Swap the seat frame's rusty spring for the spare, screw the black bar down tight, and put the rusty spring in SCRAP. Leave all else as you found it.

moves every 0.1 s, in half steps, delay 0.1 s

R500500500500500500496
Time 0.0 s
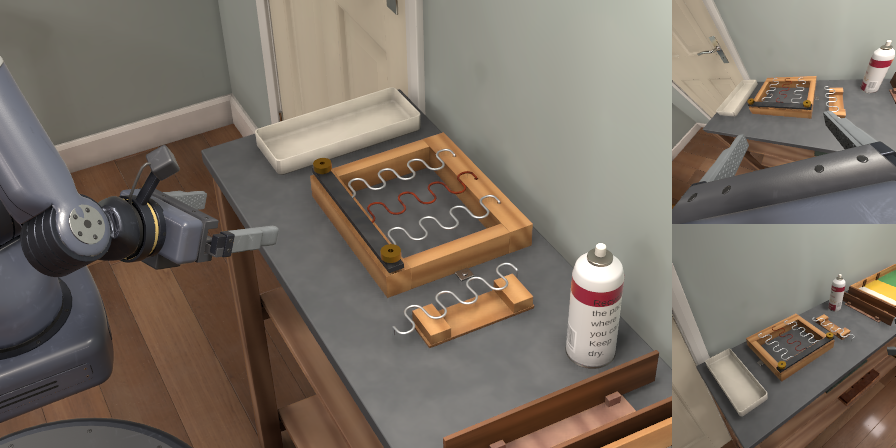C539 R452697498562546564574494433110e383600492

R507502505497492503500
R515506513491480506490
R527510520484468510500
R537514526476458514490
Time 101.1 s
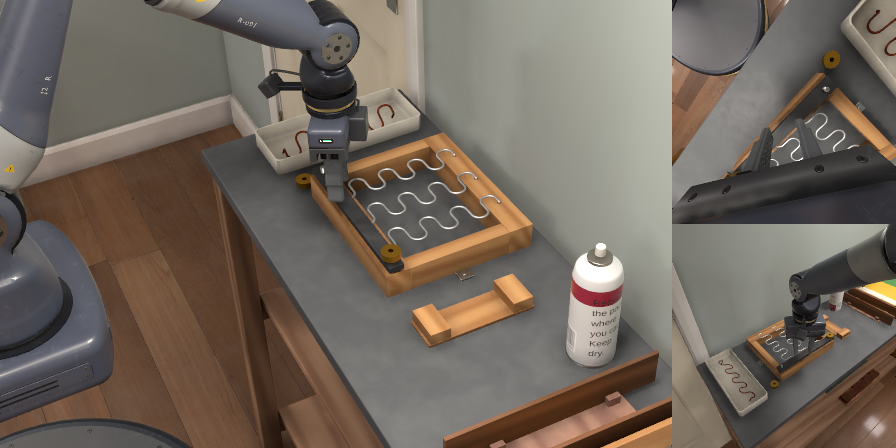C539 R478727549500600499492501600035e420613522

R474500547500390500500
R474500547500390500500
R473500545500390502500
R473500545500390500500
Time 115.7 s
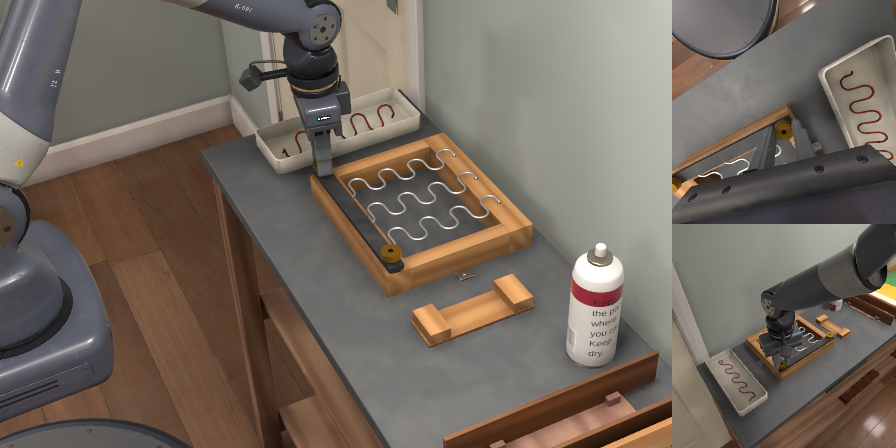C539 R473731565501600500501500600025e420616530

R497498497502620502500
R498498498502618502500
R498498498502618502500
R498500498502618502500
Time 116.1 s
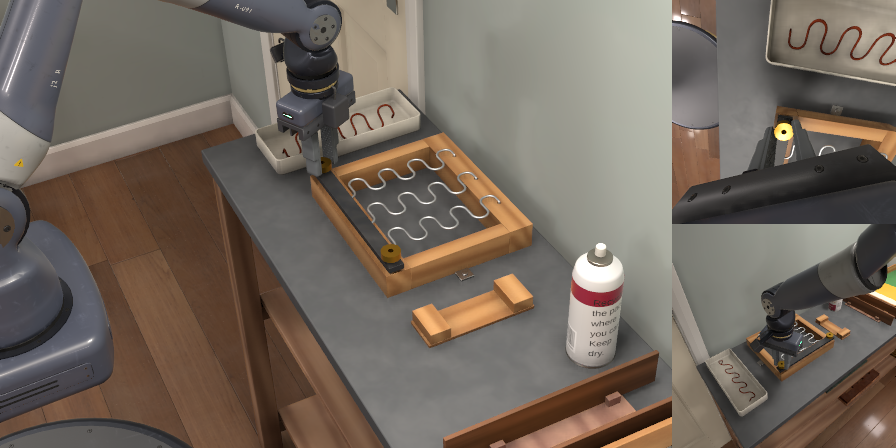C539 R473731565500600500579500562025e420616530

R500500498500618502500
R500500498500620502500
R500500498500616502500
R500498498500618502500
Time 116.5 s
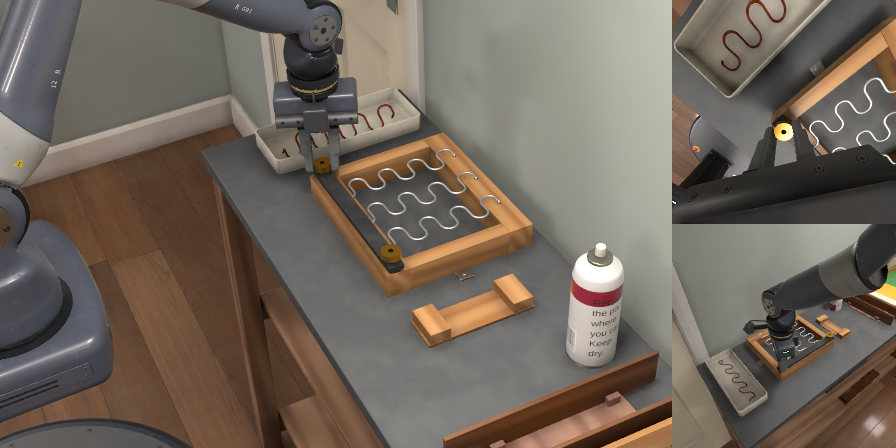C539 R473731565500600500599500489025e420616530

R500498498500616502500
R500498498500578500500
R500498498500532500500
hold
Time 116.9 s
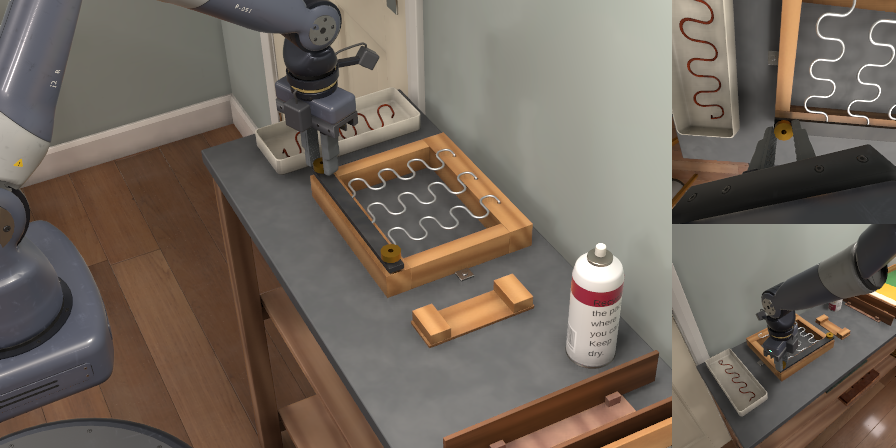C539 R473731565500600500571500430025e420616530

hold
R500498498500500500510
hold
hold
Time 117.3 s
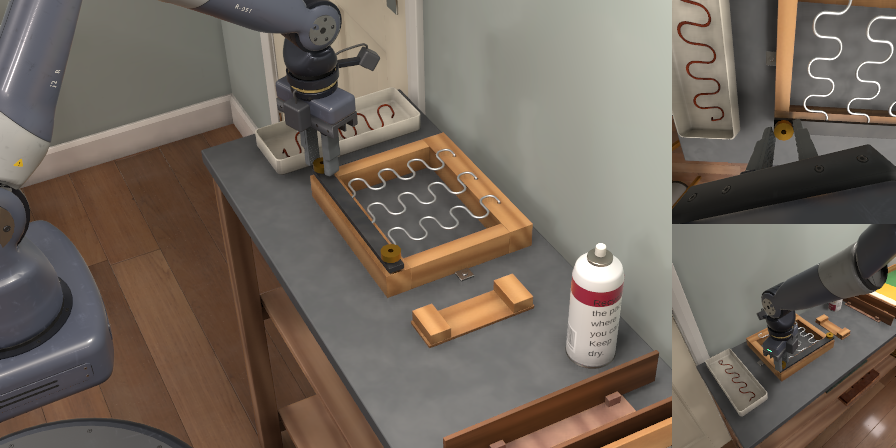C539 R473731565500600500570500429035e420616530

hold
R500500498500496500500
R500500498500460500500
R498498498500414500500
R498498500500388500500
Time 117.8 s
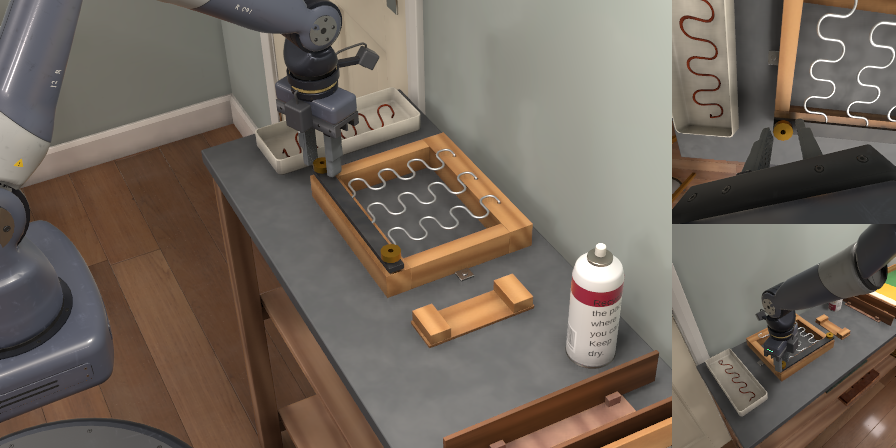C539 R473731565500600500583500445035e420616530

R500498500500382500500
R500500498500382500500
R500500498502380500500
R500498498502382500500
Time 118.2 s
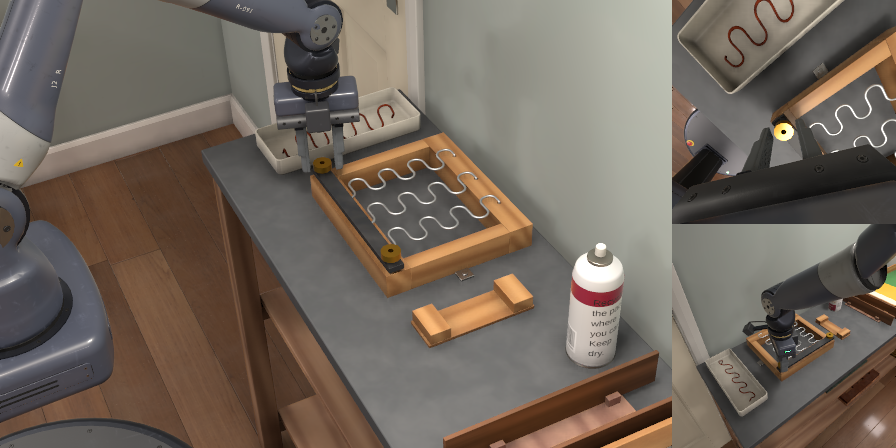C539 R473731565500600500596500529035e420616530

R500498498500382498500
R498498498500382498500
R498500498500382498500
R500498498500380500500
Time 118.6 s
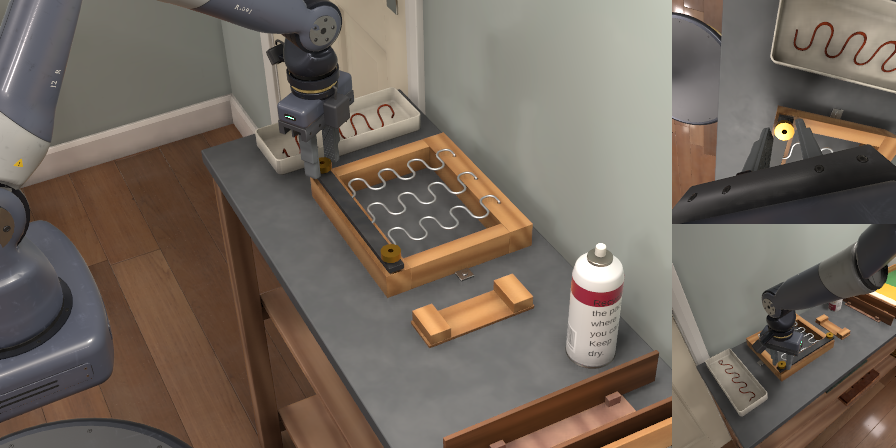C539 R473731565500600500538500592035e420616530

R500498500500380500500
R500500500500380500500
R500500498500382498500
R500498498500382498500
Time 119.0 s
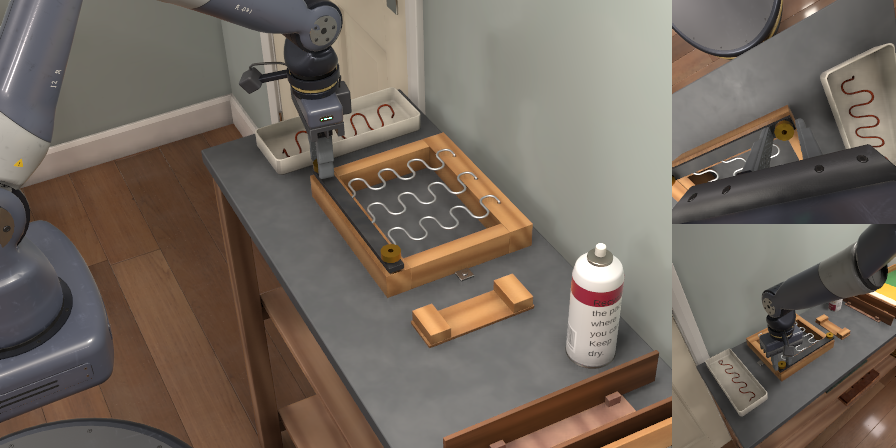C539 R473731565500600500452500588035e420616530

R498498498500382500500
R500498498500380500500
R500498498500382498500
R500498498500382498500
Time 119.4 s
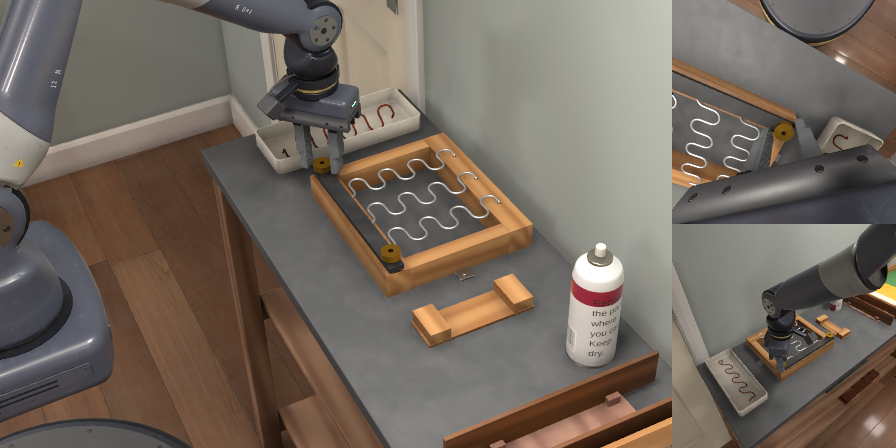C539 R473731565500600500402500519035e420616530

R498500500500380500500
R500500500500382500500
R500498498500382498500
R500498498500382498500
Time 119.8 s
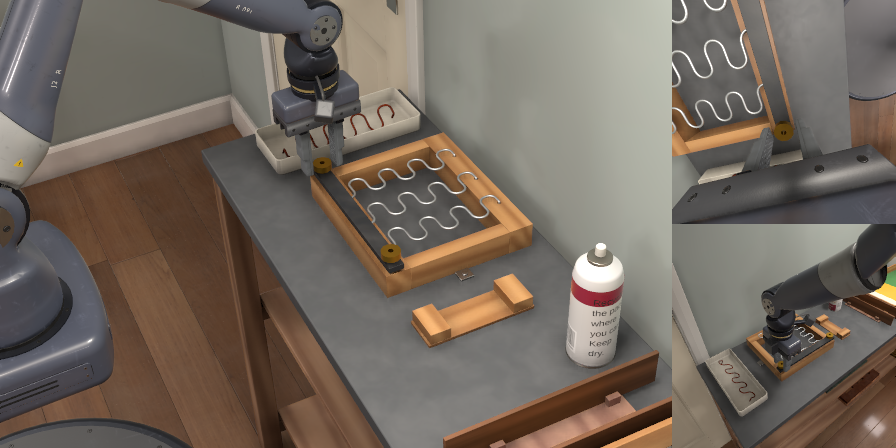C539 R473731565500600500423500436035e420616530

R498498498500380500500
R500500498500380500500
R500500498502386500478
R500498498502422500500
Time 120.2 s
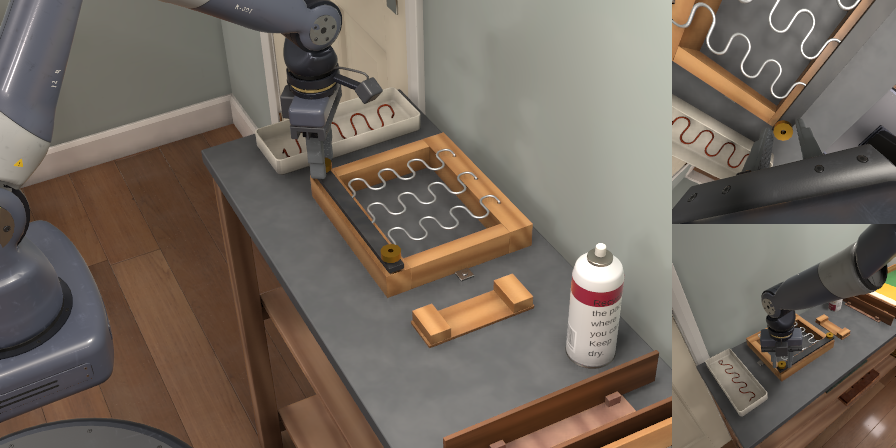C539 R473731565500600500501500400035e420616530

R500498498500466500500
hold
R500498498500504498500
R500498498500540500500
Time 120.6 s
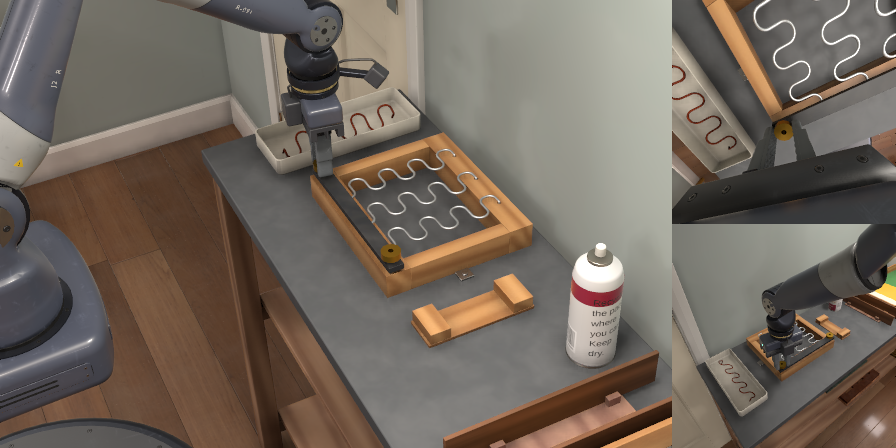C539 R473731565499600500526501403025e420616530

R500498498500584500500
R500498498500608500500
R500498498500616500500
R500498498500614502500
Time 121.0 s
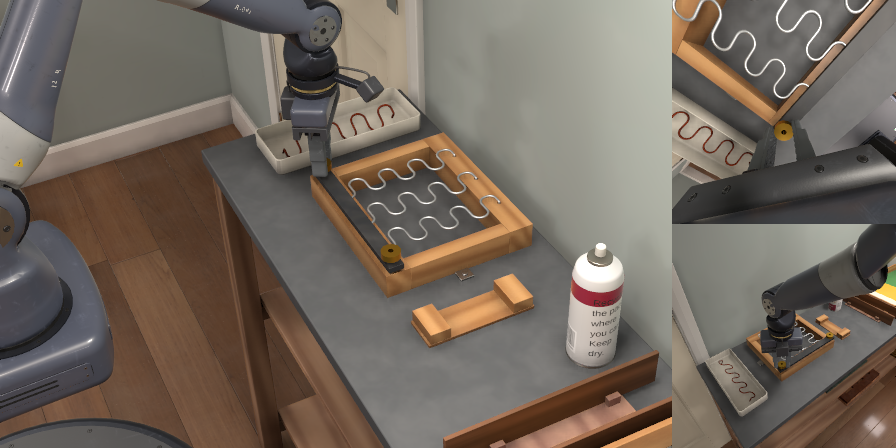C539 R473731565500600500465500407025e420616530

R500498498500616502500
R499498496500614502500
R499498496500616502500
R499498496500614502500
